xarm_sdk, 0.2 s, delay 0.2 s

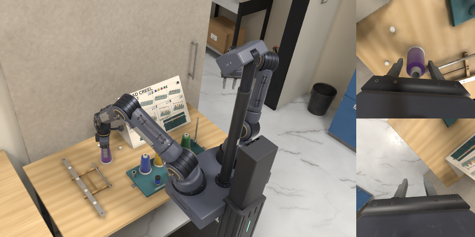R 388 -411 281, 0 0 -100, 64 77 0, 43. L 522 328 76, 0 0 -100, -87 50 0, 67. Base. Camera -703 925 1436, 57 -51 -64, -62 -78 7
right.set_servo_cartesian([387.5, -410.5, 281.4, -179.7, 0.1, 140.0])
right.set_gripper_position(329)
left.set_servo_cartesian([521.8, 328.0, 75.8, 180.0, 0.0, -120.1])
left.set_gripper_position(519)
base.move(0.0, 0.0, 0.0)

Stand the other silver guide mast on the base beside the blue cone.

right.set_servo_cartesian([387.5, -410.5, 281.4, -179.8, 0.0, 140.0])
left.set_servo_cartesian([522.0, 328.1, 75.8, 179.9, 0.0, -120.1])
left.set_gripper_position(256)
base.move(0.1, 0.0, 0.0)
